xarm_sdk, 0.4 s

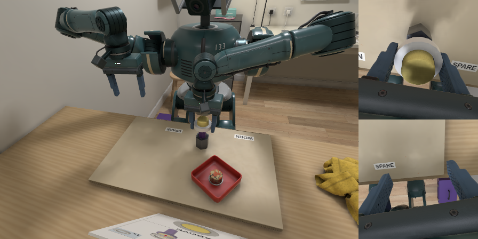R 338 -227 216, 0 0 -100, 0 -100 0, 80. L 358 16 106, -1 0 -100, -16 -99 0, 58. Base. Camera 836 33 509, -77 -15 -61, -16 99 -5
right.set_servo_cartesian([337.8, -226.6, 216.0, -179.8, 0.2, -0.2])
right.set_gripper_position(618)
left.set_servo_cartesian([357.6, 16.3, 105.6, -179.9, 0.4, -9.0])
left.set_gripper_position(451)
base.move(0.0, 0.0, 0.0)

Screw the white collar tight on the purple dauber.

right.set_servo_cartesian([337.7, -226.7, 216.1, -179.7, 0.2, -0.2])
left.set_servo_cartesian([357.7, 15.5, 105.5, -180.3, 0.0, -58.8])
left.set_gripper_position(375)
base.move(-0.2, 0.0, 0.0)
